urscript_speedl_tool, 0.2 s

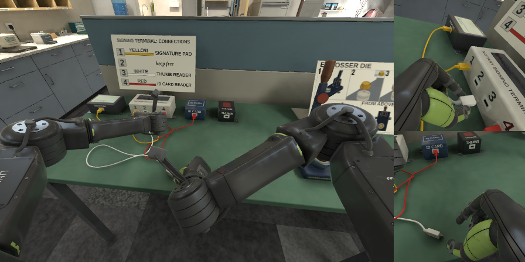R -44 393 279, -47 80 37, 61 0 79, 16, tips 15 25 124, 15 69 126, 6 44 74, -10 40 66, -22 39 59. L -224 410 611, 7 56 82, 100 1 -10, 6, tips 14 -31 125, 16 -57 126, 7 -45 62, -10 -43 56, -22 -42 51. Base. Head 5 39. Camera 452, 0 63 78, 100 0 0

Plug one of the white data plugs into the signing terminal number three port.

speedl(in_tool([0.000, 0.000, 0.000, 0.00, 0.00, 0.00]), a=5) # right
rq_move(213) # right
set_thumb([0.000, 0.000, 0.000]) # right
set_index([0.000, 0.000, 0.000]) # right
set_middle([0.000, 0.000, 0.000]) # right
set_ring([0.000, 0.000, 0.000]) # right
set_little([0.000, 0.000, 0.000]) # right
speedl(in_tool([0.004, 0.015, 0.037, -0.10, -0.04, 0.01]), a=5) # left
rq_move(255) # left
set_thumb([0.000, 0.000, 0.000]) # left
set_index([0.000, 0.000, 0.000]) # left
set_middle([0.000, 0.000, 0.000]) # left
set_ring([0.000, 0.000, 0.000]) # left
set_little([0.000, 0.000, 0.000]) # left
set_base([0.000, 0.000, 0.00])
set_head([0.00, 0.00])
